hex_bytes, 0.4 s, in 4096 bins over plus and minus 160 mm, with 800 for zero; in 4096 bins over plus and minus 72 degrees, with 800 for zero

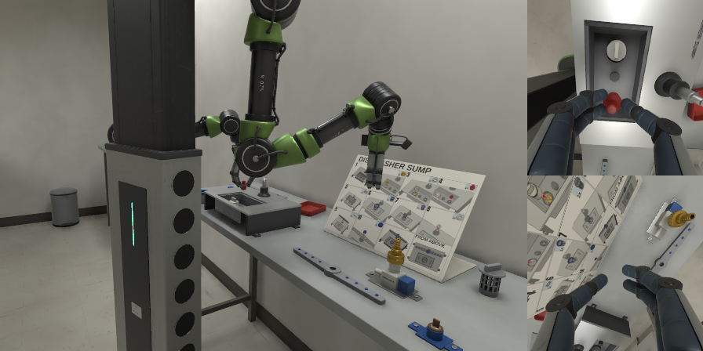R 322 191 926, 0 100 0, -39 0 -92, 20, tips 0 -19 146, 12 18 147, -12 18 147. L -61 271 1209, -2 100 3, 84 0 55, 18, tips 0 16 146, 12 -19 147, -12 -18 146. Base. Camera 413, 1 19 98, 100 -4 0

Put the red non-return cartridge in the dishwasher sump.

800800800800800800D6780080080080080080080080080072B81BA287FA7F2854FAC800800800800800800800800800800800800
